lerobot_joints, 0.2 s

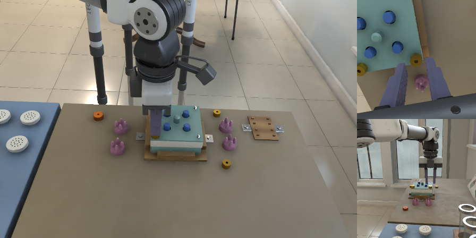R joints 11 109 -92 97 -71 85 151, 647 327 93, -1 1 -100, 92 40 0, 27. Torso joints 515. Base. Camera 1017 473 489, -70 -19 -69, -34 94 8
{"j1.pos": 11.0, "j2.pos": 109.3, "j3.pos": -92.5, "j4.pos": 96.6, "j5.pos": -70.7, "j6.pos": 85.0, "j7.pos": 150.8, "grip.pos": 24, "t1.pos": 515.0, "forward.pos": 0.0, "left.pos": 0.0, "turn_left.pos": 0.0}

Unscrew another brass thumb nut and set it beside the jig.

{"j1.pos": 10.7, "j2.pos": 108.0, "j3.pos": -94.0, "j4.pos": 97.2, "j5.pos": -72.2, "j6.pos": 83.5, "j7.pos": 151.2, "grip.pos": 24, "t1.pos": 515.0, "forward.pos": 0.0, "left.pos": 0.0, "turn_left.pos": 0.0}
